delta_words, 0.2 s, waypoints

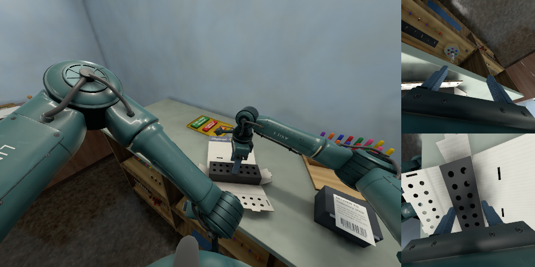R 137 418 370, -7 99 -8, 12 9 99, 60. L 0 446 205, -20 88 43, -96 -26 9, 90. Base. Head -4 36. Camera 494, 0 58 81, 100 0 0

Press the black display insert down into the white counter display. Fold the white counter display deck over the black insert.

R left 2 away 7 tipnear 6 cw 2 tipleft 6 close 8 L left 1 down 1 away 1 tipaway 0 B500500500 E500500
